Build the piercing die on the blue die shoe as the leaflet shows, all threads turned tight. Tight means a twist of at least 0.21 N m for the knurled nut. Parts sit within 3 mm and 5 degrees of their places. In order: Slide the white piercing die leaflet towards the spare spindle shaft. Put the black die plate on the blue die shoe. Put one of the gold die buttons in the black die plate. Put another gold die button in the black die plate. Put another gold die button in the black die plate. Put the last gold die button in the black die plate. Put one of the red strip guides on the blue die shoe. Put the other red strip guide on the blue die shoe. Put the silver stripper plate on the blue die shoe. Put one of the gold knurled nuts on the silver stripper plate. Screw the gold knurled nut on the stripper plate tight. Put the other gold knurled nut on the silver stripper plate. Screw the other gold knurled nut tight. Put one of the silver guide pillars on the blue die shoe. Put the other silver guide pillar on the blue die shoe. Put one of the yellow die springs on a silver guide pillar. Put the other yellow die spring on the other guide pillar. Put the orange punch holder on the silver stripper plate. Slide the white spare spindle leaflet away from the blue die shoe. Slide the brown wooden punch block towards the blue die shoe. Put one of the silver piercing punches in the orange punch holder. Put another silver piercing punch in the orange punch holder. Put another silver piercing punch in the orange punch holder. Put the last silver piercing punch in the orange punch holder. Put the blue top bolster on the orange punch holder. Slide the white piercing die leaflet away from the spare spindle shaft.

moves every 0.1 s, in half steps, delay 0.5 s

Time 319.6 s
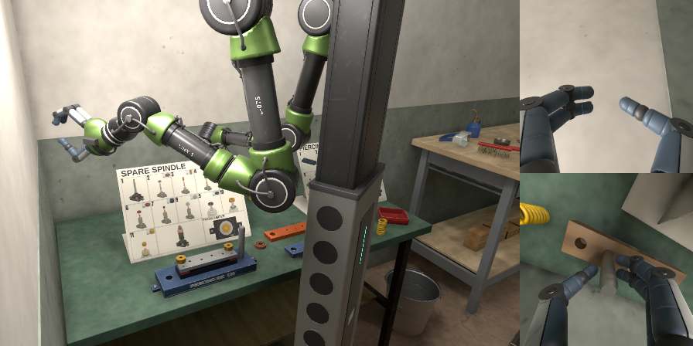C521 R465652601500600500449500414023t500480645i512521646m488520646e531582546 L380564469403496523496600501032t500525629i512476631m488476631e513581437

Rt500509496i500496498m500495497
Rt500518492i500491496m500489495
Rt500522489i500485494m500484493
Rt500520491
Rt500513495i500489496m500488496
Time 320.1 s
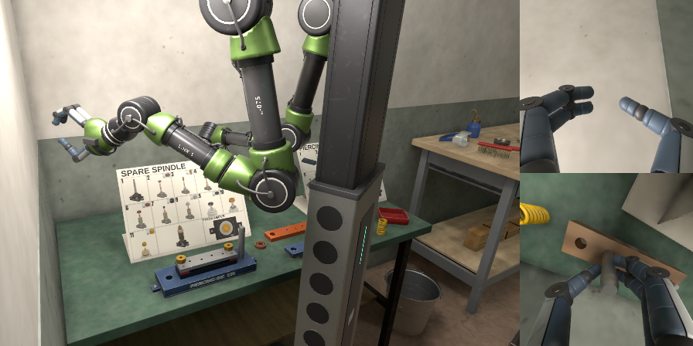C521 R465652602500600500449500414013t500485646i512516647m488514647e531582546 L380564469403496523496600501032t500525629i512476631m488476631e513581437

Rt500512495m500489496
hold
hold
R502480500
R502460498
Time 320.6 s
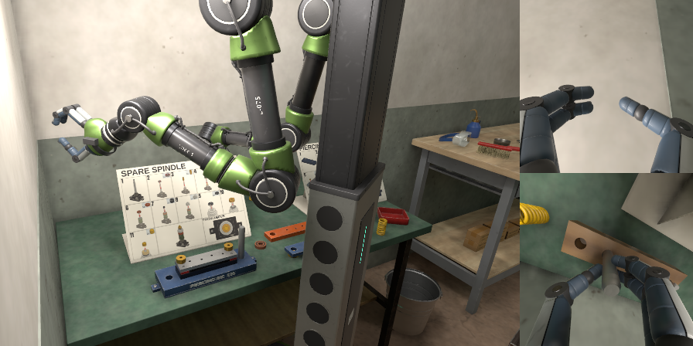C521 R465652601500600500449500414009t500488645i512515646m488513646e531582546 L380564469403496523496600501032t500525629i512476631m488476631e513581437

R498424498501502504500
R492398491500504508500t500514494i500488495m500488495
R473388477499512523500t500515493i500487495m500486495
R452392459496522538500t500517492i500485494m500485494
R437402444492530551500t500518491i500484493m500484493
R433408433489534555500
R437410425486536558500
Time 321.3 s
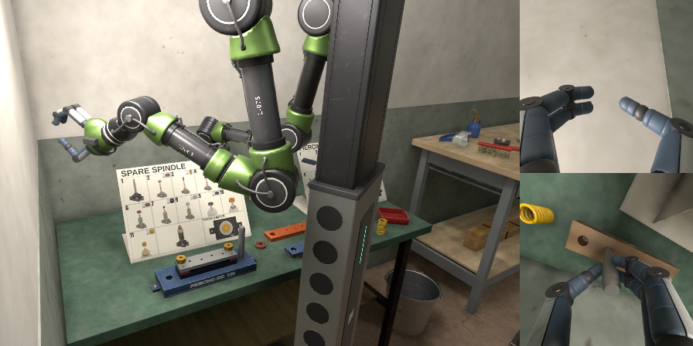C521 R465645601499600500448500414009t500488645i512515646m488513646e532582545 L379564469403496523496600501032t500525629i512476631m488476631e513581437

R443410422481538557500
R452408416477538556500
R459408413473538555500
R470408406468538552500
R481408400463538549500
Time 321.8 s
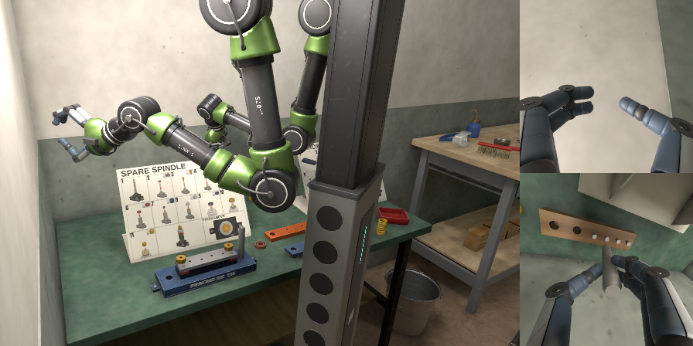C521 R453624592470595500437480425008t500488644i512515646m488513646e535583543 L380564469403496523496600501032t500525629i512476631m488476631e513581437

R494412395458538542500
R507420388455538536500
R524434380451538529500
R537450376449536519500
R547476374446536507500
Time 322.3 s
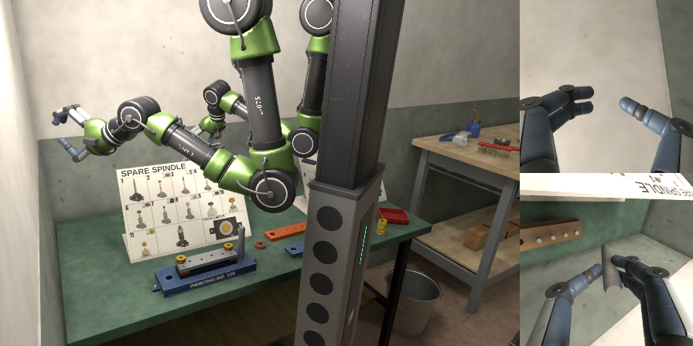C521 R442605574435576499434444450008t500488644i512515646m488513646e542584539 L380564468403496523496600501032t500525629i512476631m488476631e513581437

R551500375446538497500
R546530380448540488500
R536550388451544480500
R519566398456548475500
R503572407461550471500
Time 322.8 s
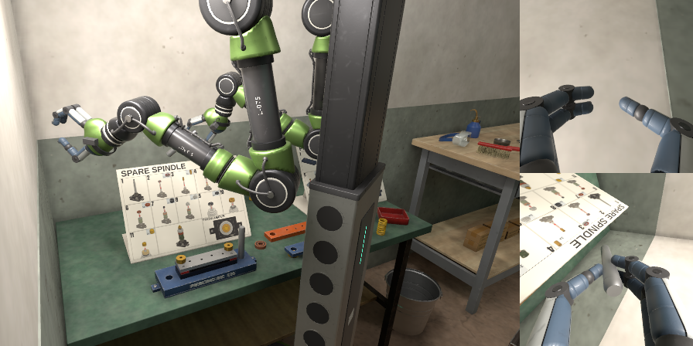C521 R444590550420560498441420490008t500488644i512515646m488513646e553583536 L379564468403496523496600501032t500525629i512476631m488476631e513581437

R488570413465554471500
R478566417467556470500
R474558416469556470500
R473552414471556469500
R475544409473556469500
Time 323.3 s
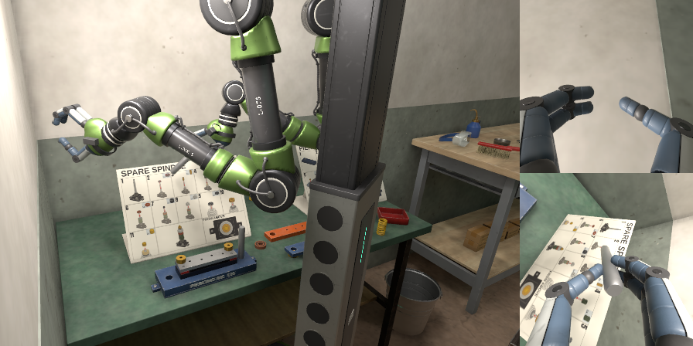C521 R451598527426567502438430536008t500488644i512515646m488513646e561582538 L380564468403496523496600501032t500525629i512476631m488476631e512581437

R476538405473556467500
R479532400474556465500
R484526395474554465500
R489522390476554462500t500517492i500484493
R492518385477554460500
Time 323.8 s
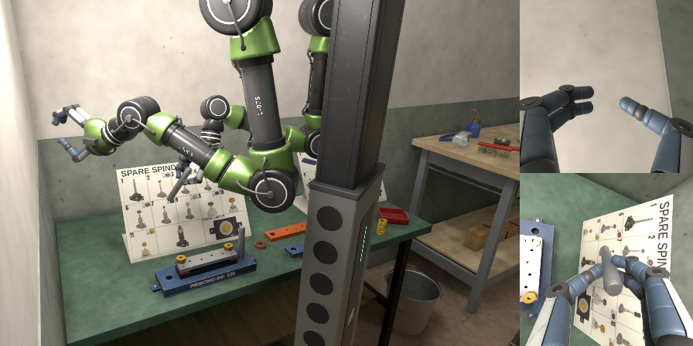C521 R446612510445583512448455573008t500488644i512515646m488513646e549584538 L379564468403496523496600501032t500525629i512476631m488476631e512581437

R495516380479552459500
R500518384480550461500
R503528409483538469500
R504536440490526480500
R504530471494512489500
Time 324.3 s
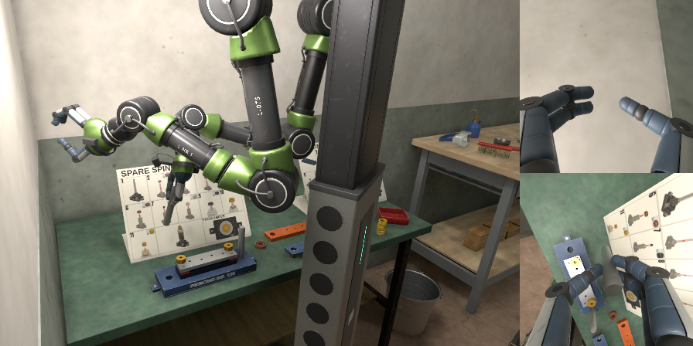C521 R442619489474596512474481595008t500488644i512515646m488513646e532582532 L379564468403496523496600501032t500525629i512476631m488476631e512581437

hold
hold
hold
hold
hold
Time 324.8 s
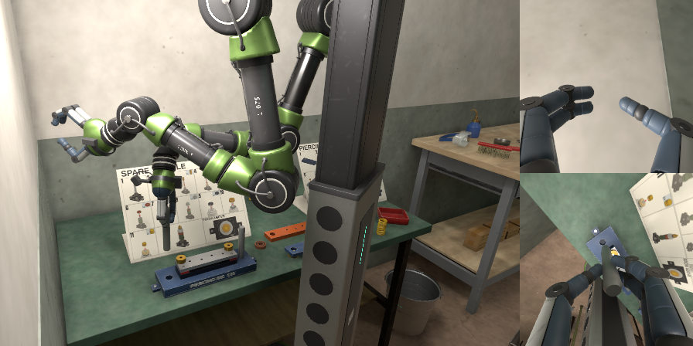C521 R442625469499600505500495600008t500488644i512515646m488513646e519579524 L379564468403496523496600501032t500525629i512476631m488476631e513581437

R502518500502500502500
R504542499504500499500
R504568499504500499500
R504578499
R502568500
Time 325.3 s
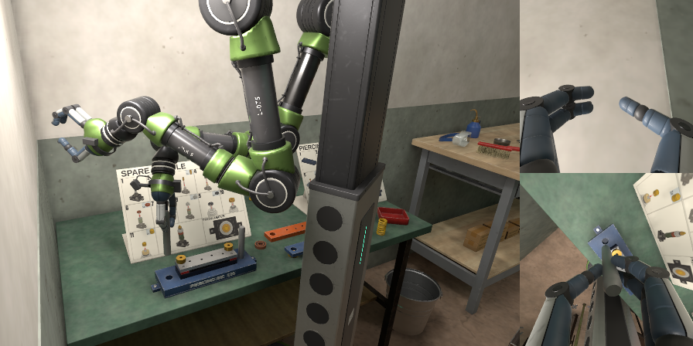C521 R442627468500600504501496600008t500488644i512515646m488513646e518578523 L379564468403496523496600501032t500525629i512476631m488476631e513581437

R502550502
R502530502t500516493i500483493m500484493
R504518501
R504510501
R504508501
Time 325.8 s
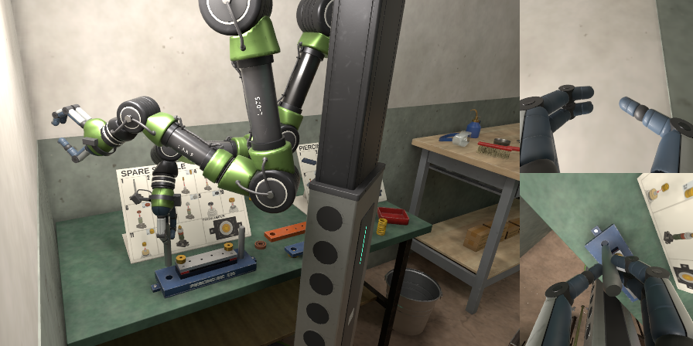C521 R442638468501600506501494600008t500488644i512515646m488513646e518578523 L379564468403496523496600501032t500525629i512476631m488476631e513581437

R502508500
R502508500
R502508500
R502508502
R502508502
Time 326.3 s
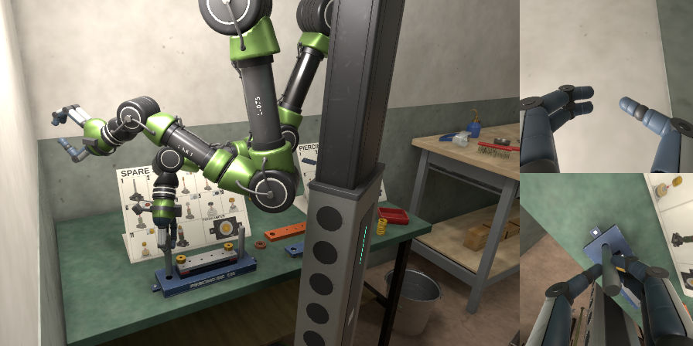C521 R442644468501600506501494600008t500488644i512514646m488513646e518578523 L379564468403496523496600501032t500525629i512476631m488476631e513581437

R502508502
R502508502
R502508502
R502506502
R502502500502500500500
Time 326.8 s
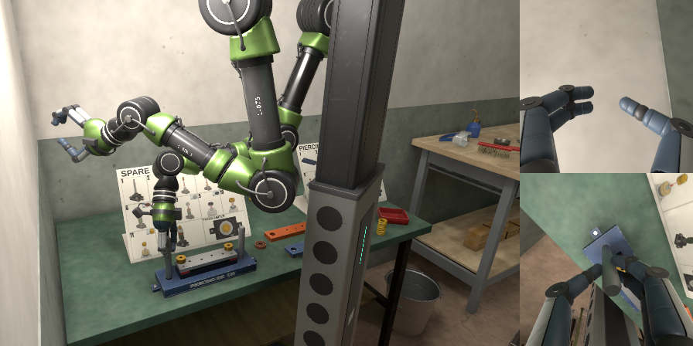C521 R442647468501600506501494600008t500488644i512514646m488513646e517578523 L379564468403496523496600501032t500525629i512476631m488476631e513581437

hold
hold
R504498501
hold
R504502501
